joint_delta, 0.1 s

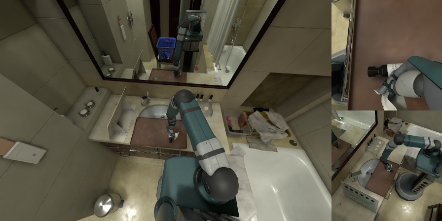R joints -26 74 89 38 -29, 383 152 822, -57 -60 -56, 22 54 -81, 0, tips 11 72 113, 20 49 121, 5 42 118. Torso joints 813. Base. Head 8 55. Camera 11 183 1754, 57 8 -82, 14 -99 0

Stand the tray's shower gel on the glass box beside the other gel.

R494499496506555500t507507496i500490496m500505503 B500500500 E500500
